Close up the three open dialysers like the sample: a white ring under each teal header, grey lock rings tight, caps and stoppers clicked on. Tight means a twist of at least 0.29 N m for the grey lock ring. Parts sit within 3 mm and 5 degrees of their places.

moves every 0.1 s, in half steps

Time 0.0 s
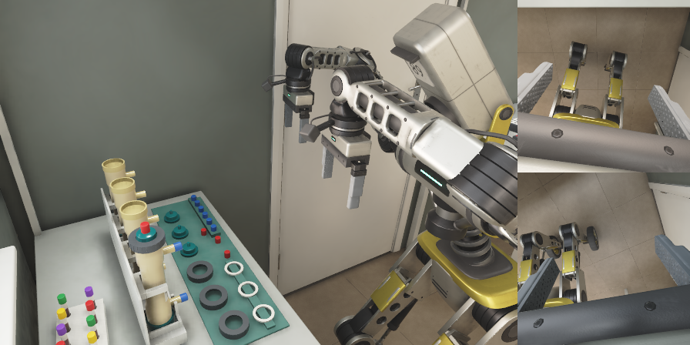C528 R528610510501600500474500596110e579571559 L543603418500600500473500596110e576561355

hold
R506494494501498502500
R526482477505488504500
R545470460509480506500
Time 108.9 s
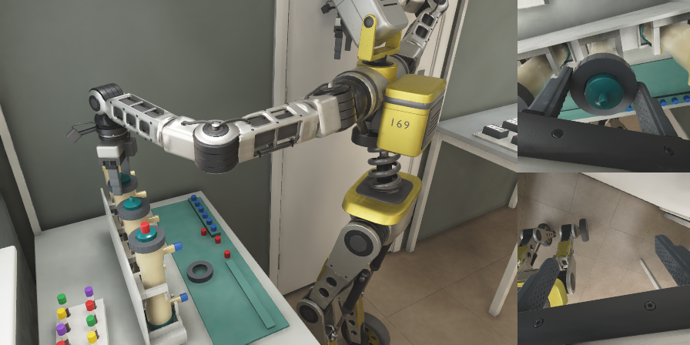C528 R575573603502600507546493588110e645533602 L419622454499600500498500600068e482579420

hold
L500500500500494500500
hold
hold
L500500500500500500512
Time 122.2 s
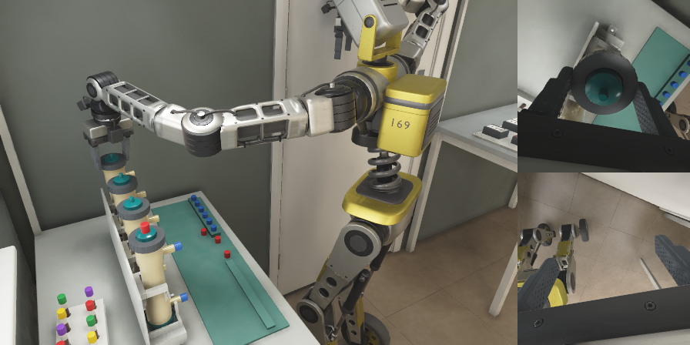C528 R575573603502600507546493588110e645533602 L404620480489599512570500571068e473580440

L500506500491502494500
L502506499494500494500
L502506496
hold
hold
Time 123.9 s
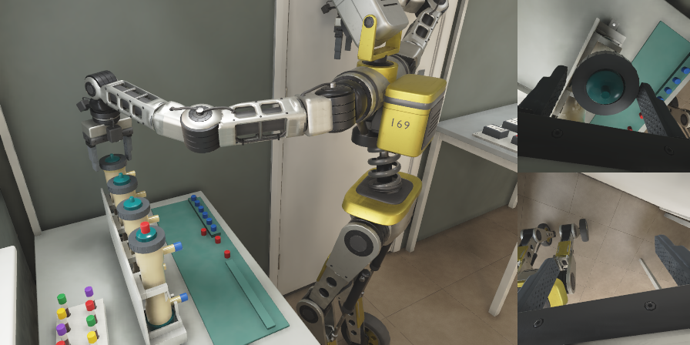C528 R575573603502600507546493588110e645533602 L405621480492599508570500571080e472579443

L500502500489500490500
L500500500489500490500
L500500500492500491500
hold
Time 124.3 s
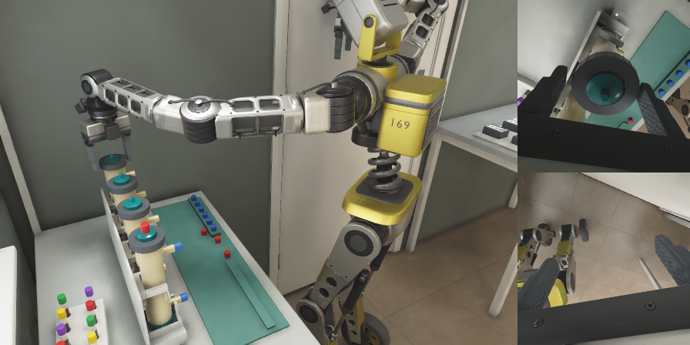C528 R575573603502600507546493588110e645533602 L405621480500600501570500571080e470577451

L500500500
hold
L499500498500500500475
L500500500
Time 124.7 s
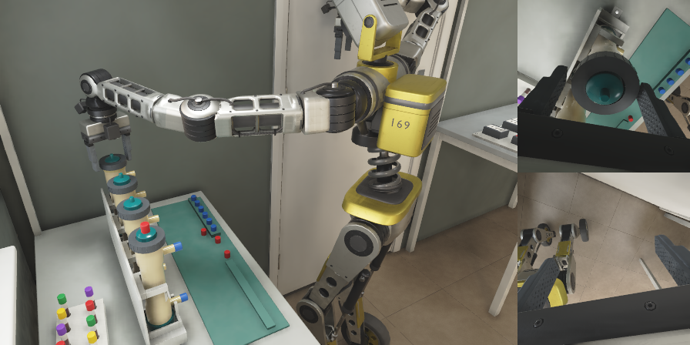C528 R575573603502600507546493588110e645533602 L405621480500600500570500571078e470577452

hold
hold
hold
hold
L500500500500528500500
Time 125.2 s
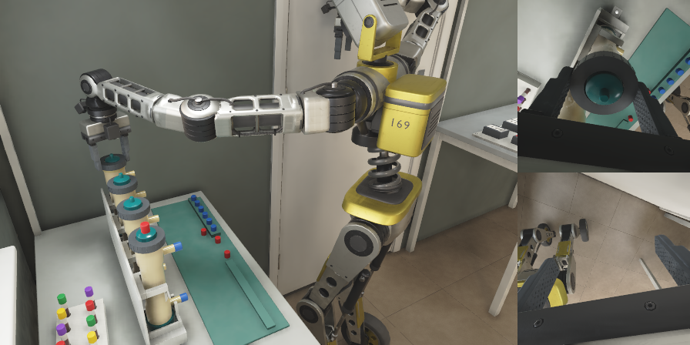C528 R575573603502600507546493588110e645533602 L405621480500600500570500571068e470577452

L500500500500560500500
L500500500500588500500
L500500500500606500500
L500500500500616500500
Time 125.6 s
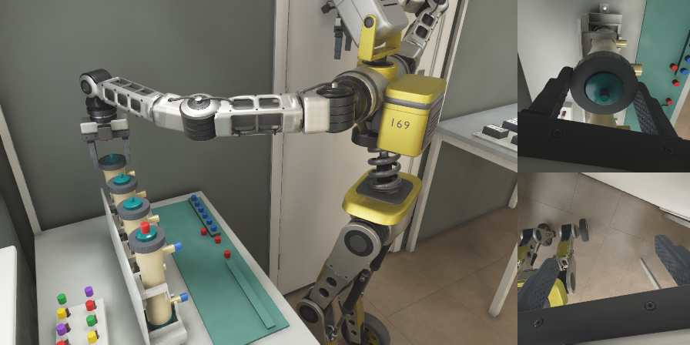C528 R575573603502600507546493588110e645533602 L405621480500600500598500520068e470576452

L500500500500616500500
L500500500500616500500
L500500500500618500500
L502500499498618501500
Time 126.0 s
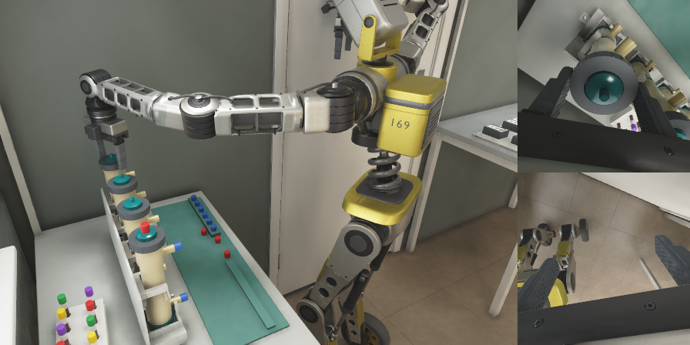C528 R575573603502600507546493588110e645533602 L405621480501600500579500439068e470575452

L502500499498616501500
L501500497500616500500
L499500498500618500500
L499500498498618501500
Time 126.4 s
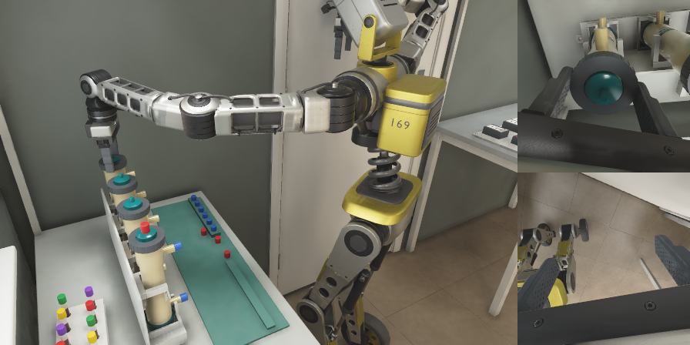C528 R575573603502600507546493588110e645533602 L405621480500600501517501401068e470575451

L500500500498616501500
L500500500498616501500
L500500500500618500500
L499500498500618500500
